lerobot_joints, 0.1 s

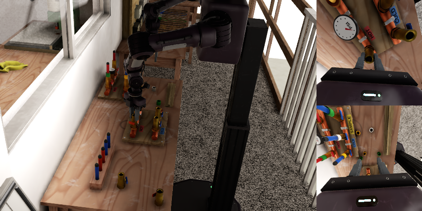R joints 78 73 -96 116 -76 -11 41, 380 -319 256, 0 0 -100, -100 -1 0, 46. L joints 82 19 -127 91 -51 -9 -146, 405 89 116, 0 0 -100, -79 62 0, 25. Torso joints 933. Base. Camera 188 1592 1097, 6 -86 -51, -99 -10 6
{"right_j1.pos": 78.3, "right_j2.pos": 73.0, "right_j3.pos": -95.9, "right_j4.pos": 115.5, "right_j5.pos": -75.8, "right_j6.pos": -10.5, "right_j7.pos": 41.1, "right_grip.pos": 42, "left_j1.pos": 81.8, "left_j2.pos": 18.5, "left_j3.pos": -126.9, "left_j4.pos": 91.5, "left_j5.pos": -50.7, "left_j6.pos": -8.7, "left_j7.pos": -145.8, "left_grip.pos": 23, "t1.pos": 933.4, "forward.pos": 0.0, "left.pos": 0.0, "turn_left.pos": 0.0}

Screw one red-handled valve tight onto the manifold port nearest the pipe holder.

{"right_j1.pos": 78.3, "right_j2.pos": 73.0, "right_j3.pos": -95.9, "right_j4.pos": 115.5, "right_j5.pos": -75.8, "right_j6.pos": -10.6, "right_j7.pos": 41.1, "right_grip.pos": 42, "left_j1.pos": 82.1, "left_j2.pos": 18.2, "left_j3.pos": -127.3, "left_j4.pos": 91.5, "left_j5.pos": -50.4, "left_j6.pos": -8.5, "left_j7.pos": -147.9, "left_grip.pos": 34, "t1.pos": 933.5, "forward.pos": -0.1, "left.pos": -0.1, "turn_left.pos": 0.0}
